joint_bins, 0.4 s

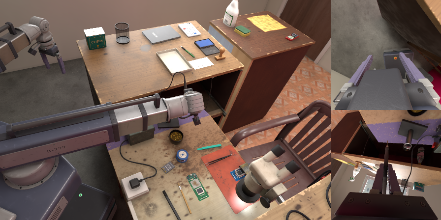R joints 50 67 49 46 -71 -90, 556 -518 985, 73 19 -66, -44 87 -22, 12. L joints 0 51 59 0 -90 0, 559 171 904, 0 0 -100, 0 -100 0, 80. Torso joints 653. Camera -126 -601 1666, 64 16 -75, 33 -94 8

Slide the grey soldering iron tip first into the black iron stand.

124 129 130 136 102 149 0 128 128 128 128 128 128 255 128
